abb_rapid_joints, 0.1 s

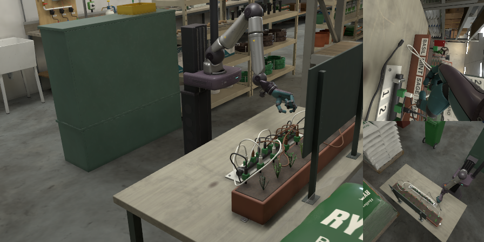R joints -4 45 -18 118 -22 -44 -40, 593 -88 126, 54 -52 -66, 69 72 0, 6, tips 18 32 106, 18 62 108, 6 43 75, -10 41 66, -21 39 60. Torso joints 736. Base. Camera 1424 -1751 845, -64 67 -38, 74 67 -6
MoveAbsJ [-4.0,45.2,-17.7,117.6,-22.1,-43.7,-40.0], vmax, fine, tool0;
g_MoveTo 6.0;
Set_thumb [17.5,31.8,106.2];
Set_index [18.2,62.4,107.6];
Set_middle [6.5,43.2,74.6];
Set_ring [-9.7,40.5,65.8];
Set_little [-21.3,39.1,59.7];
Set_torso [736.2];
Set_base [0.0,0.0,0.0];

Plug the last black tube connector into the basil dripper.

MoveAbsJ [-1.4,43.5,-13.2,116.6,-20.5,-39.0,-30.6], vmax, fine, tool0;
g_MoveTo 5.9;
Set_thumb [17.7,31.8,106.2];
Set_middle [6.5,43.2,74.7];
Set_little [-21.1,39.5,59.5];
